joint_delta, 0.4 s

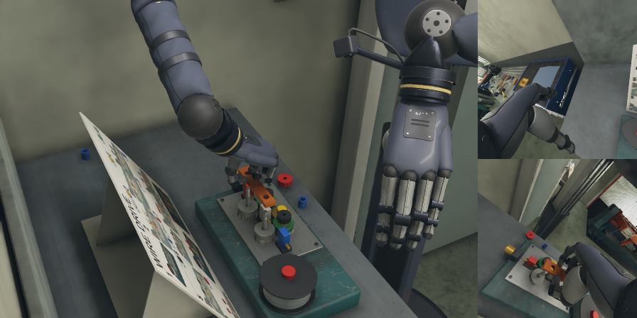R joints 46 79 -84 114 106 -67 -108, 264 -315 1022, -1 0 -100, -66 76 0, 9, tips 18 30 106, 19 63 108, 6 45 63, -10 43 56, -22 42 51. L joints 94 7 -94 101 -123 89 -85, 503 -78 1239, 0 0 -100, -100 0 0, 96, tips 15 12 123, 21 -106 124, 4 -106 125, -13 -107 122, -28 -104 102. Torso joints 931. Camera 1074 -126 1739, -76 -20 -62, -26 97 0

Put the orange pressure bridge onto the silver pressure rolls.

R518489464486497522491491t501506497i500492497m500499500r500500501l501500500 L499500499500499499501500 T501
